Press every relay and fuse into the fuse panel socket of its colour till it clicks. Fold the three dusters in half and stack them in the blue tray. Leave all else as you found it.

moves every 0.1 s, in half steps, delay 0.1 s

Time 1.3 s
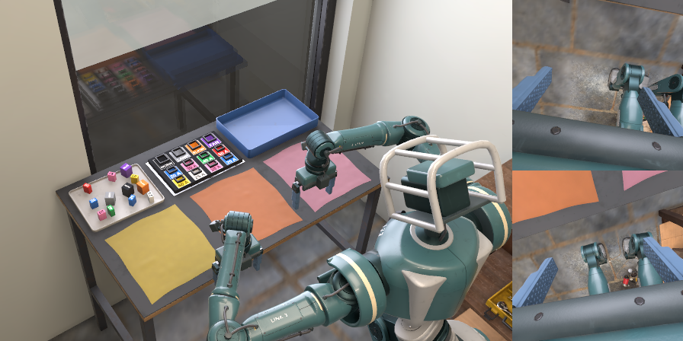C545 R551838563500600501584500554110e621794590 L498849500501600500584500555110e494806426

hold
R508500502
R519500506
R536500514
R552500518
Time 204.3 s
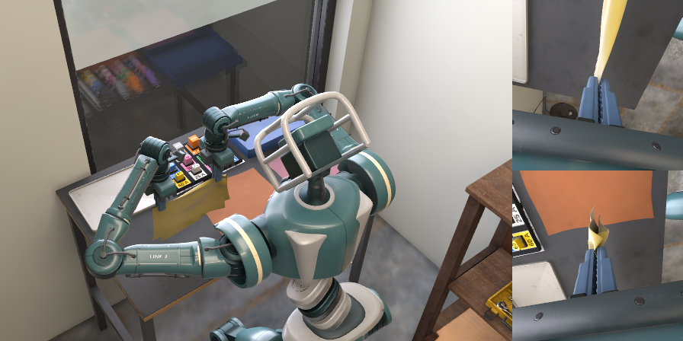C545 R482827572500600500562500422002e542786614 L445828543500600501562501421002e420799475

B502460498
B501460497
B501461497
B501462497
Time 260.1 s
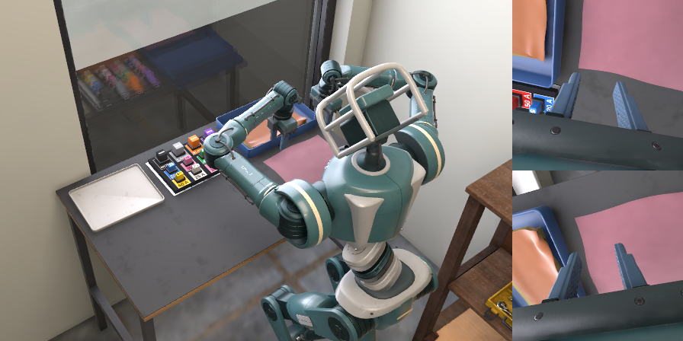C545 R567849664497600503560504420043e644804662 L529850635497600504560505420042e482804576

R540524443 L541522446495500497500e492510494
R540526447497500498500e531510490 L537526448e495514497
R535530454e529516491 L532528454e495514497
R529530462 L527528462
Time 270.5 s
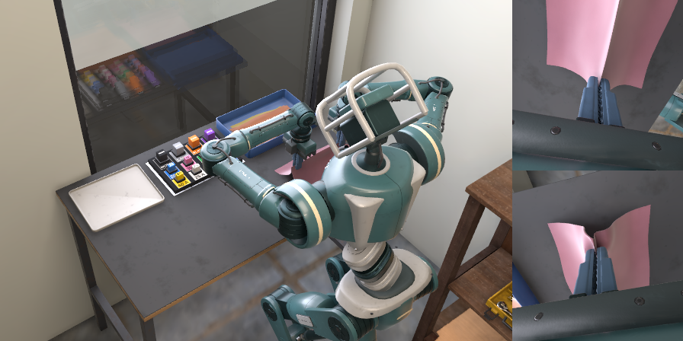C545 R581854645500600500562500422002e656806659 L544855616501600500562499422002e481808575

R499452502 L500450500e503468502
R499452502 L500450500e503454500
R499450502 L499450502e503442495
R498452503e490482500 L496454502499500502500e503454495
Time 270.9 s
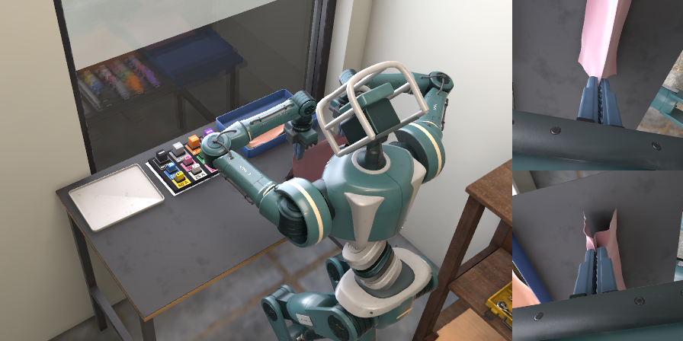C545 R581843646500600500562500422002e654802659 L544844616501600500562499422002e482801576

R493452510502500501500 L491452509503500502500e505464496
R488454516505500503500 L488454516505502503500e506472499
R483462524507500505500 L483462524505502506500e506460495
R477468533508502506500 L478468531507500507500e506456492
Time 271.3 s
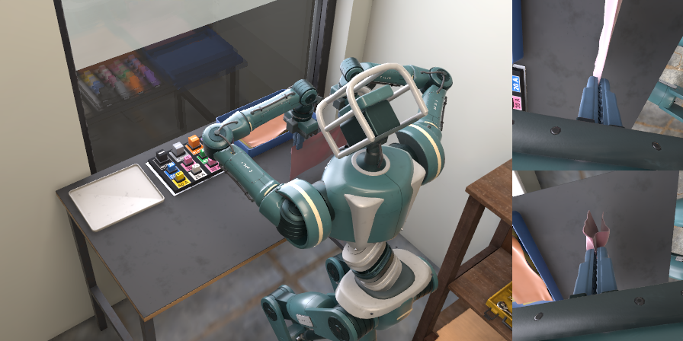C545 R580833647499600501562502422002e653798659 L543834618500600501562501421002e482792575

R473476538510502507500 L473474535510500507500e504464491
R470480540511500508500 L470480540511500508500
R468484541513500509500 L468484541511500508500
R468486541513502509500 L470486542512500511500
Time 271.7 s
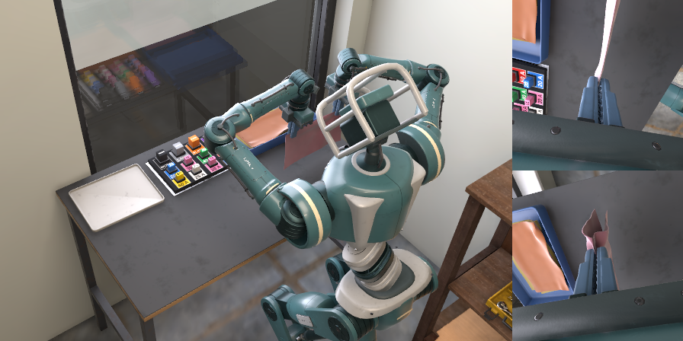C545 R574828655494600508561510422002e649796660 L537828625495600507561509421002e483785573

R468486541511502508500 L470486542512500511500
R470486542511500508500 L470486542513500509500
R470488542513500509500 L468486541511502508500
R468488541513500509500 L468486541511502508500
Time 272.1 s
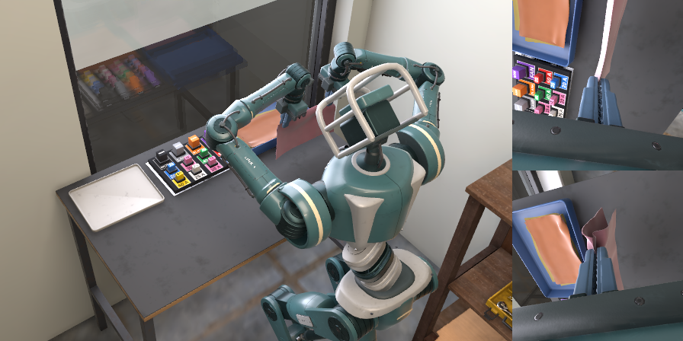C545 R568825663488598516560520423002e646795661 L531825634488598516560520423002e485784574

R467490543511500508500 L468490541510500510500
R467492543511502508500 L467492543512500511500
R470496542510502510500 L469494544511500508500
R468498541510500510500 L470496542511500508500e504494501
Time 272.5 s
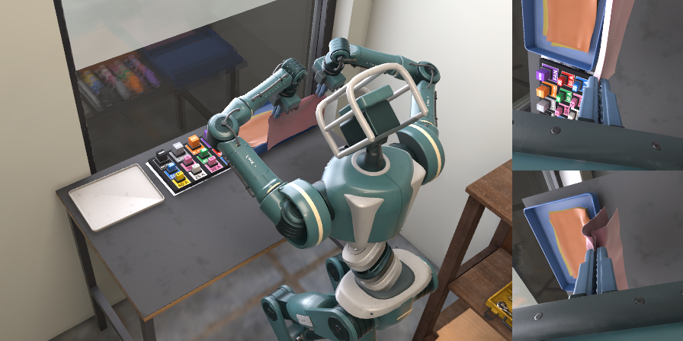C545 R561822672483596524558530424002e642795661 L524823643481596523558530424002e486783574

R467500543511500508500 L468500541511500508500
R467500543511500508500 L467500543511500508500
R468502541511500508500e486500502 L467502543510500507500
R470504542510500507500e486500502 L468504541510500507500
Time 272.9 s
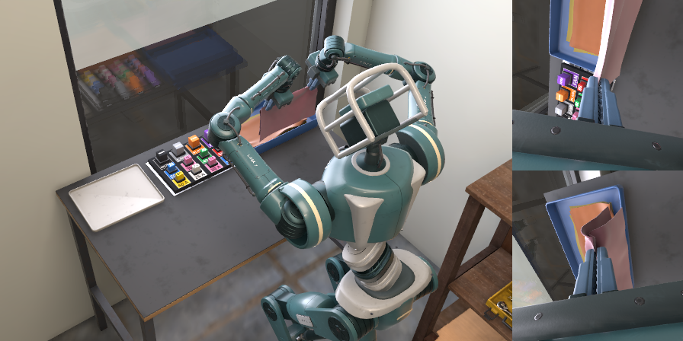C545 R554822681477592531556539427002e639796662 L517823652476592530556539427002e486783575

R469504544510500507500e484500501 L468504541511500508500e503514510
R467504543511500508500 L467502543511500508500
R468502541511500508500 L467502543511500508500
R468500541510500510500 L468502541510500507500
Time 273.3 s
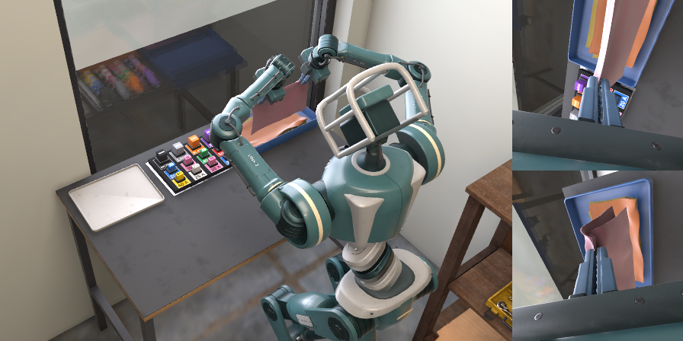C545 R547823690472589537554546430002e635796662 L510824661471589537554546430002e487785577

R468502541510500510500 L470504542510500507500
R467504543510500507500 L468502541511500508500
R469504544510500507500 L468502541511500508500
R468502541511500508500 L468502541511500508500
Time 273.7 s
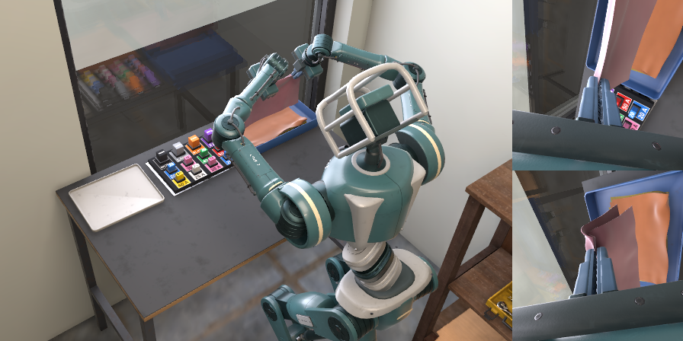C545 R541824699467584543551554433002e631797663 L503824670467584543551554433002e489787579

R471504541511500508500 L470506542510500507500
R470508540511500508500 L468508541511500508500
R470514540511500508500 L468512541511500508500
R471518538511500508500 L470516540510500510500
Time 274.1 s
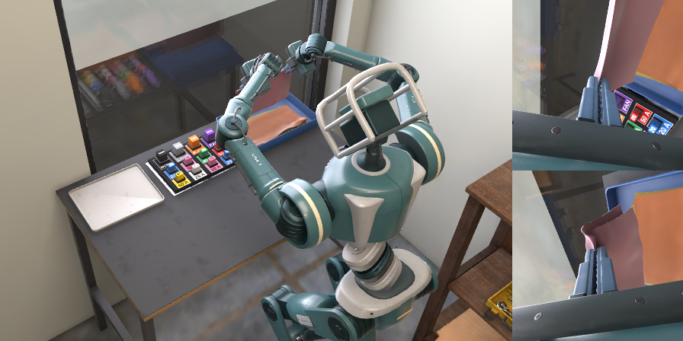C545 R534825707463579549548562438002e626799663 L497825678462579549548562437002e491790581

R473522538510500510500 L472522536511500508500
R475526536510500510500 L476526534513500509500e507514507
R479526529511500508500 L478528528511500508500
R484524523510500507500 L481524523510500507500
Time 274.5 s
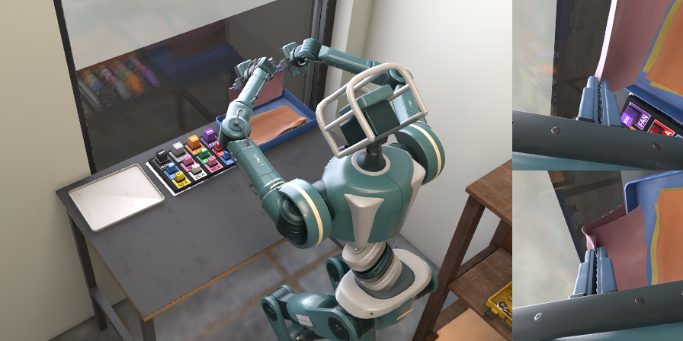C545 R528829715458573555544569443002e622802663 L491830686458572555544569442002e493793584

R488520516508500506500 L488520516507500505500
R492516511 L492514511505500503500
R495508507503502502500 L497508505
hold
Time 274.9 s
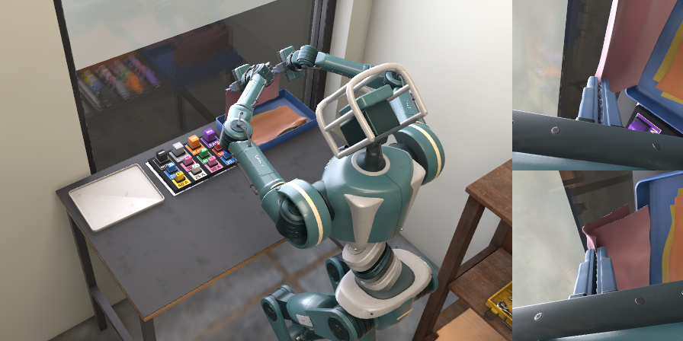C545 R525834719456568558542573446002e621805663 L488834690455568558541574446002e494796585

hold
hold
hold
hold
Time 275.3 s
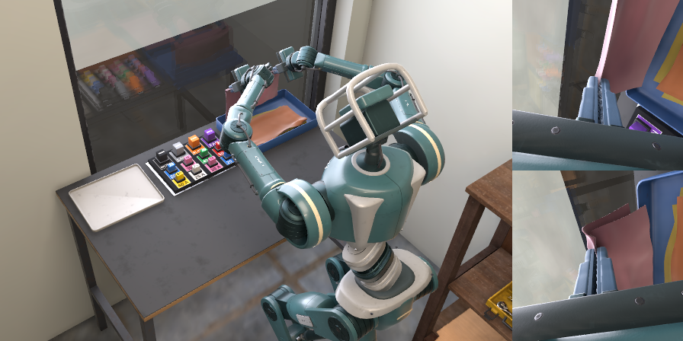C545 R525834719456567559541574447002e621806663 L488835690455568559541574446002e494796585

hold
hold
hold
hold
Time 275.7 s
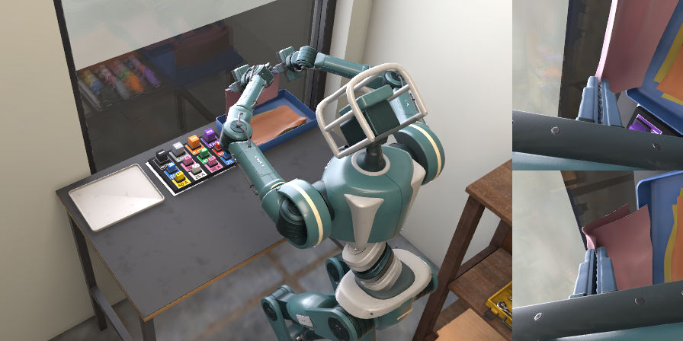C545 R525834719456567559541574447002e621806663 L488835690455568559541574446002e494796585

hold
hold
hold
R500504500 L500504500
R500510500 L499510502
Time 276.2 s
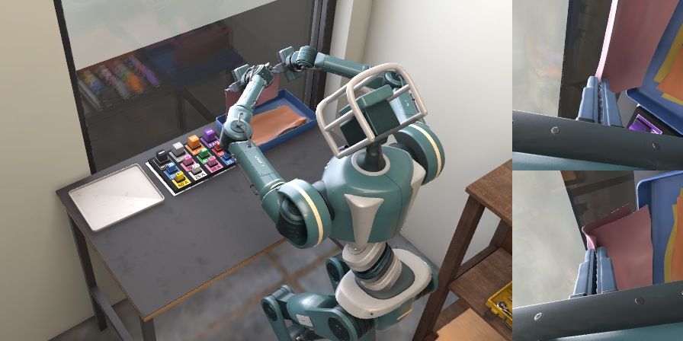C545 R525834719456567559541574447002e621806663 L488835690455568559541574446002e494796585

R498518499500498500500 L499518502
R500522497 L500522500502498501500
R500526497 L498526499
R500530497 L498530499
